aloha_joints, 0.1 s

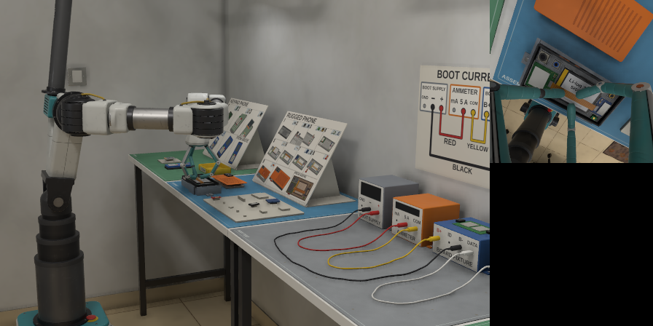R joints 97 34 -87 104 -90 91 -20, 494 -43 21, 0 3 -100, -2 -100 -3, 21, tips 0 -19 169, 14 8 168, -14 8 168. Torso joints 243. Base. Camera -232 -2102 518, 40 90 -19, 91 -41 0
[1.687, 0.597, -1.526, 1.808, -1.573, 1.586, -0.344, 0.12, 0.000, -0.019, 0.169, 0.014, 0.008, 0.168, -0.014, 0.008, 0.168, 0.243, 0.000, 0.000, 0.000]

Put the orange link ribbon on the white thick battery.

[1.713, 0.594, -1.508, 1.804, -1.545, 1.613, -0.344, 0.11, 0.000, -0.016, 0.168, 0.013, 0.008, 0.168, -0.014, 0.008, 0.168, 0.243, 0.000, 0.000, 0.000]
